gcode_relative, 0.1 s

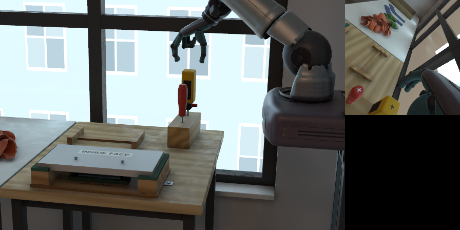R 404 -418 266, 2 -3 -100, 100 -5 3, 65, tips 15 7 124, 24 87 125, 7 86 126, -10 40 66, -22 39 59. Base. Camera 156 1413 596, 16 -95 -27, -99 -17 2

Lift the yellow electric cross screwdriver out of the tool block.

G91 G1 X0.0 Y-0.6 Z-0.6 A0.1 B0.3 C0.0 S65.0
